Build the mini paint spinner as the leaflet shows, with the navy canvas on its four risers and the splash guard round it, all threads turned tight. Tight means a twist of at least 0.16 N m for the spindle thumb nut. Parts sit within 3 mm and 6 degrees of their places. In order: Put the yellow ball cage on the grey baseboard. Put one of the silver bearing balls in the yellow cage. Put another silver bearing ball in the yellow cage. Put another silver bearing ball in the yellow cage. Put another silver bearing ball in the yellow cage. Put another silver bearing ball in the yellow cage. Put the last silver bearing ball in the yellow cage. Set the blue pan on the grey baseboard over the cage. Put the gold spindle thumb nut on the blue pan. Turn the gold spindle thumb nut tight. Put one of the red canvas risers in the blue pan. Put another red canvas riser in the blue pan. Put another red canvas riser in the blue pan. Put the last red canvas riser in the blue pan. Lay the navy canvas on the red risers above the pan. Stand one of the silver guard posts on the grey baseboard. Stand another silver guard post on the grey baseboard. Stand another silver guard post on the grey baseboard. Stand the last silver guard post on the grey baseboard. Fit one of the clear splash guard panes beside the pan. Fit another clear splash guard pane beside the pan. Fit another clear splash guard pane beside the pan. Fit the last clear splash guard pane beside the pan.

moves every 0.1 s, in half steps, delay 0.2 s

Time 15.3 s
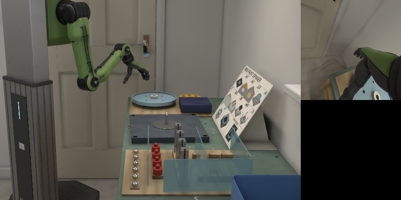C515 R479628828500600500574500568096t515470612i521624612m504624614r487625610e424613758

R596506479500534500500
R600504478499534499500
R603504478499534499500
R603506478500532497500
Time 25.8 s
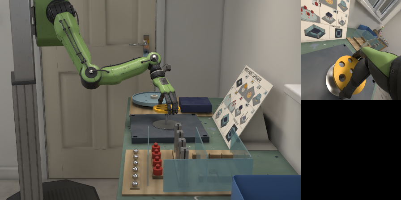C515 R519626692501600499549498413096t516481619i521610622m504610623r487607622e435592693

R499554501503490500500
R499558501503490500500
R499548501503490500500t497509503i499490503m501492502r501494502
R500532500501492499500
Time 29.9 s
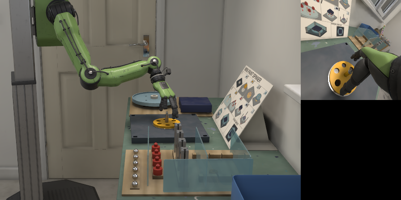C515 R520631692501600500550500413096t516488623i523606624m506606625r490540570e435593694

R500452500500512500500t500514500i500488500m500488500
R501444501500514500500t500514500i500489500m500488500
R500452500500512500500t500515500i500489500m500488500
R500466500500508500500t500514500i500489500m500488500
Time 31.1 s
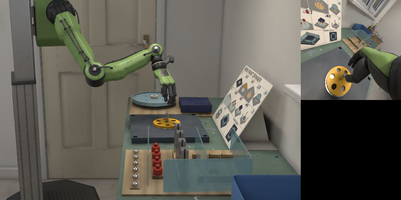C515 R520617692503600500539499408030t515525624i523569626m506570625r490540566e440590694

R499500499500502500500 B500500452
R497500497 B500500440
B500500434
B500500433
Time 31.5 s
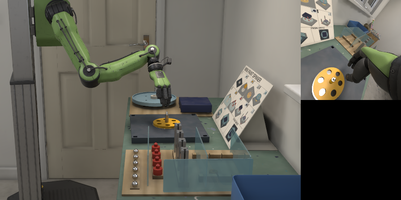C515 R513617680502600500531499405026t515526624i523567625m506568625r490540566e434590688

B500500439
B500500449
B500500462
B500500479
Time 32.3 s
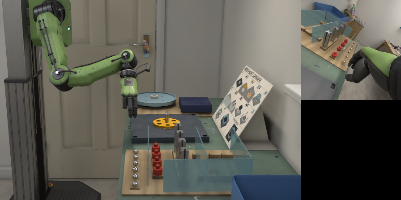C515 R483617644503600499504499400027t515526624i523567626m506568625r490540566e409590673

hold
R502496482500506500500
R507494459500512500500
R512496436500516503500
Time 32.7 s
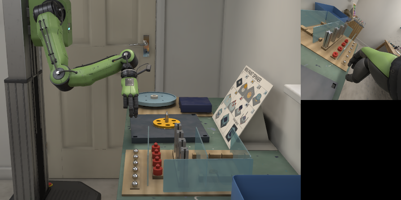C515 R484617644503600500504499400027t515526624i523567626m506568625r490540566e410590673

R513502419500518503500
R512514420
R508526428500504500500
R505536445499496501500
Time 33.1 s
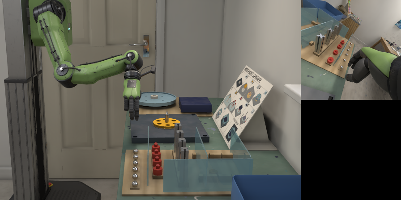C515 R486617632501600500493500400026t515526624i523567626m506568625r490540566e416585671

R502546463499492501500
R501562480500486500500
R500570492499484499500
R499562499499486499500
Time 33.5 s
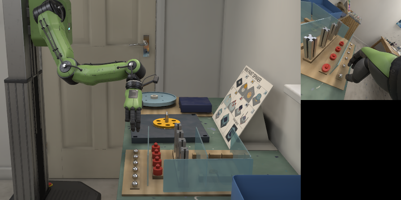C515 R488623620500600500494500400026t515526624i523567626m506568625r490540566e419582670

R499544501500488500500
R499522501
hold
hold
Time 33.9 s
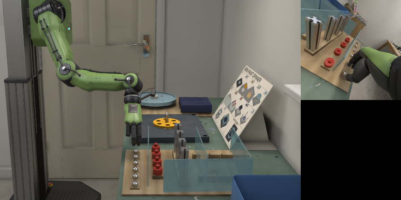C515 R488637618500600500505500400026t515526624i523567626m506568625r490540566e417585672

hold
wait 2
R500516500499496499500
R499532499499490499500
R499536499500490500500
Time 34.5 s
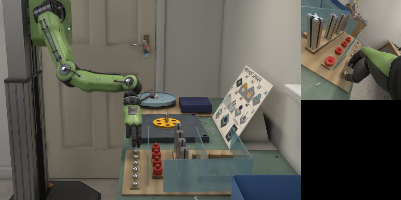C515 R488638618500600500505500400026t515526624i523567626m506568625r490540566e417585672

R500528500500492500500
R501518501
R500506503500498500500
R500500500
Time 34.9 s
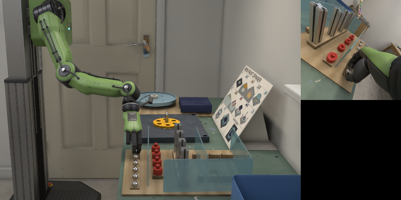C515 R487645618500600500512500401026t515526624i523567626m506568625r490540566e416586673

R500500500
hold
Rt500503500i500495500m500496500
Rt500504500i500494500m500495500
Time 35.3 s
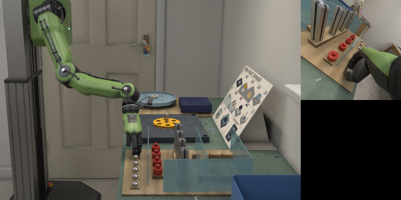C515 R487646618500600500513500401026t515526624i523567626m506568625r490540566e416587673

Rt500504500i500494500m500495500
Rt500504500i500494500m500495500
Rt500499500i500494500m500495500
Ri500494500m500495500
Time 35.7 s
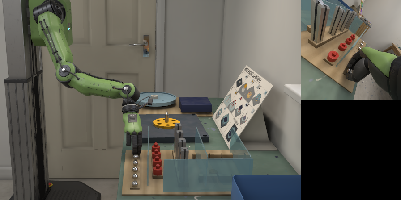C515 R488646618500600500513500401019t515529624i523562626m506563625r490540566e416587673

Ri500499500m500495500
Rt501505499i500497499m500499499
Rt501510498i499495498m500498498r500500497
Rt501508498i499496498
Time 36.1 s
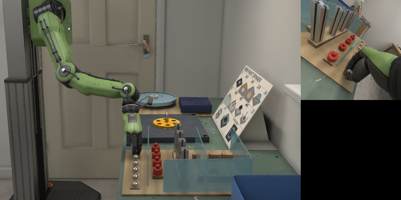C515 R488646618500600500513500401015t515528624i524558626m506558626r490540566e416587673

Rt500505499r500500497
Rr500500497
hold
Rr500501498
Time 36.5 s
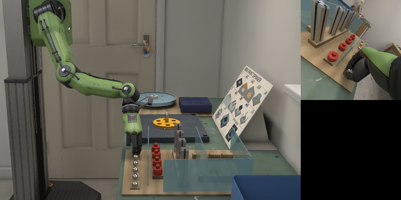C515 R487646618500600500513500401014t515530624i524558625m506558625r490540563e416587673

hold
R500496500
R500478500500506500500
R500454500500514500500
R501428501500520500500
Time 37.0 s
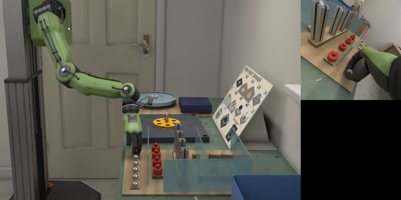C515 R488646618500600500513500401014t515529624i524557625m506558625r490541560e416587673

R501410504500522500500
R504402510500518500500
R506406522500512500500t501507498r500500499
R511424533500500500500t501508498r500501498
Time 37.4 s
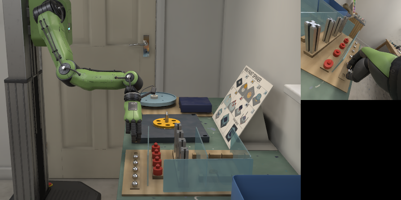C515 R488634618501600500502500400014t515529624i524557625m506558625r490541560e417584671

R513446545501490501500
R517470552501484501500i499495499r500501498
R519490558501478501500t501505499i500497499m500498499r500500499
R522506564500470500500
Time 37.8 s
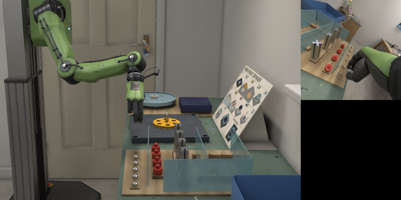C515 R490615625501600499498499400013t515530624i524558625m506558625r490542559e419582670

R524512569500464500500r500499501
R526514571500462500500
R527518572500462500500
R526518571500464500500
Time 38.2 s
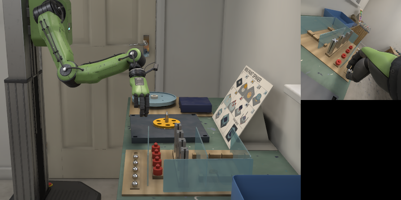C515 R494615638500600499519499402014t515529624i524558625m506558625r490542558e418586674

R526518571500464500500
R526518571500464500500
R524520572500464500500
R525520574500464500500
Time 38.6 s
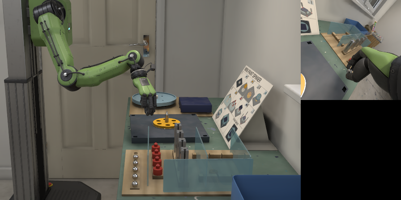C515 R499618652500600499543499410014t515529624i524558625m506558625r490541559e416592680

R527520575500464500500
R528522577500464500500t500506499m500499500r500500501
R527524578500464500500
R524526569500468500500
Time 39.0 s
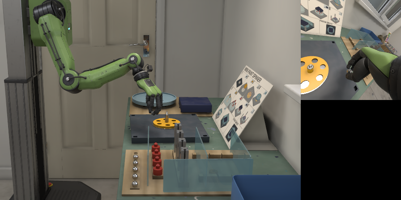C515 R505623669500600500568500427014t515529624i524558625m506558625r490541559e417597689

R519526558500474500500
R515530541500482500500
R508532525501488499500
R502520511
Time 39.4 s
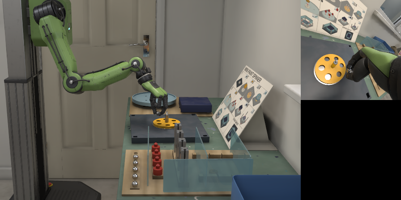C515 R509628682500600499583500444014t514530624i524558625m506559625r490541560e418601698

hold
hold
hold
hold
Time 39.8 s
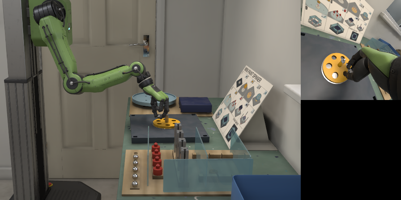C515 R511633686501600500586499450014t514530624i524558625m506559625r490541560e417602700

R500514500
R501528499501498501500
R500532500
R500524500500498500500
R500514500
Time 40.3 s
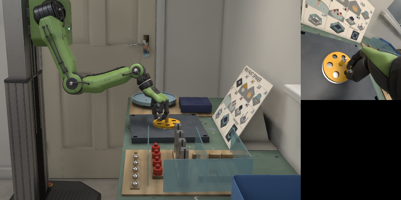C515 R511636686500600500587500450014t514530624i524558625m506559625r490541560e417603701

hold
Rt502506498
R500502500
Rt501504499
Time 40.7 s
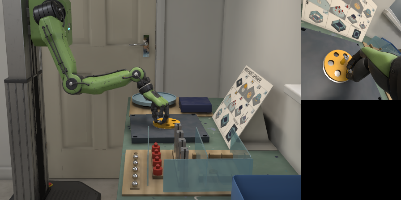C515 R511639686500600500587500451014t514530624i524558625m506559625r490541560e416603701

Rt500501500i500499500m500499500
Rt499499500i500501500m500501500
Rt499498500i500503500m500503500
Rt500497500i500504500m500504500
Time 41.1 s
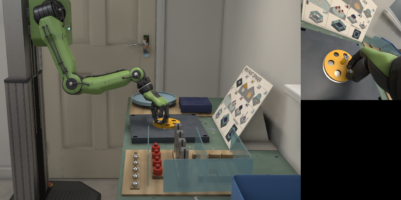C515 R511639686500600500587500451014t515529624i524558625m506559625r490541560e416603701

Rt500496500i500505500m500505500
Rt500494500i500510500m500508500r500499503
Rt500494500i500510500m500507500r500499504
Ri499508500m500506500r500499505
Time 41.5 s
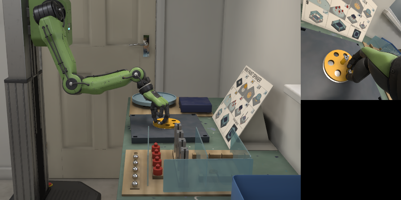C515 R511639686500600500587500451020t515527624i524561625m506563625r490541560e416603701

Rt501497500i499505500
Rt501501500i499501500m500501500r500500502
Rt501505500i500499500m500498500
Rt501509499i500496500m500496499r500500497
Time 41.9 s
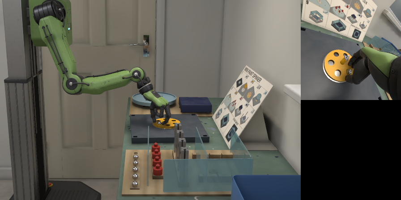C515 R511639686500600500587500451033t514522624i524570625m506569625r490540564e416603701

hold
hold
R499480499t500503500i500497500m500498500r500500497
R499460496500504500500t499496501i501500500m500502501r500500504
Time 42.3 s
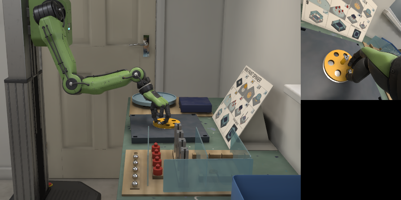C515 R511639686500600500587500451023t516530623i523568625m506566624r490540563e416603701

R499450490500508500500t499495501
R496452480500512500500i500501500r500500504
R491460465500518500500
R486468448500524500500
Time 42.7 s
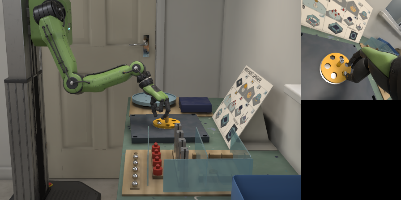C515 R510631685500600500585500447026t515527624i524568625m506568625r490540566e417602700

R481472434500530500500
R479474425500534500500
R479474422501536501500
R480476424500536503500
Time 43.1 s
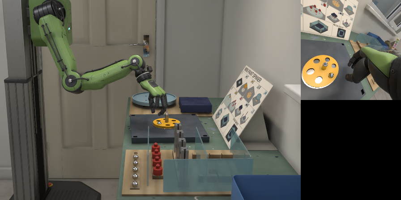C515 R507624673500600500573500432027t515526624i524568625m506568625r490540566e418599693

R479476425500536500500
R479476425500536500500
R479476425500536500500
R477478426499536501500
